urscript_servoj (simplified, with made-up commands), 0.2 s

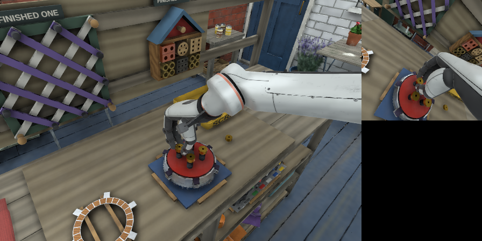R joints -9 -5 114 -23 41 8, 597 79 130, -1 -1 -100, 100 -4 -1, 15, tips 22 49 176, 34 88 178, 9 83 177, -14 58 82, -31 58 74. Torso joints 403. Base. Camera 238 390 614, 59 -51 -63, -63 -77 3
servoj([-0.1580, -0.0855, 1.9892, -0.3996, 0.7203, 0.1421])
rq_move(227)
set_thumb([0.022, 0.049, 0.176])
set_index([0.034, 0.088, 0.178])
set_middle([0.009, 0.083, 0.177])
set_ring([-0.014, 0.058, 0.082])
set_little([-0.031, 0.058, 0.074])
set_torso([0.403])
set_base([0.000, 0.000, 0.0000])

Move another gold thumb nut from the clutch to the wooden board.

servoj([-0.0874, -0.0794, 1.9805, -0.1086, 0.7010, -0.2811])
rq_move(254)
set_thumb([0.024, 0.069, 0.170])
set_index([0.032, 0.078, 0.175])
set_middle([0.009, 0.074, 0.173])
set_ring([-0.015, 0.059, 0.080])
set_little([-0.030, 0.059, 0.073])
set_base([0.000, 0.000, -0.0001])
